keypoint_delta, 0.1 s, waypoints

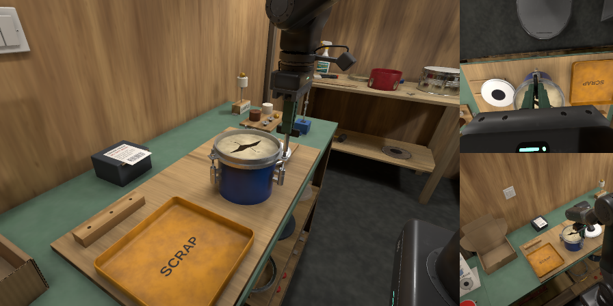R 130 209 490, 0 100 0, -51 1 -86, 7. Base. Camera 1230, 1 49 87, 100 -2 0

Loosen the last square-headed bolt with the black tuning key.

R501500501502501486495500511
